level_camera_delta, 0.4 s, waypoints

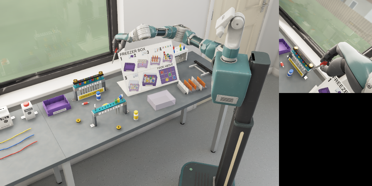R -132 797 1477, -36 93 11, -80 -36 49, 5, tips 15 36 125, 24 55 126, 6 56 125, -11 43 56, -22 42 51. Base. Camera 1163, 0 61 80, 100 -1 0

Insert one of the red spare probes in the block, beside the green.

R484552356494506469495t502515495i498490496m500494497r500500500l500500500 B500500500
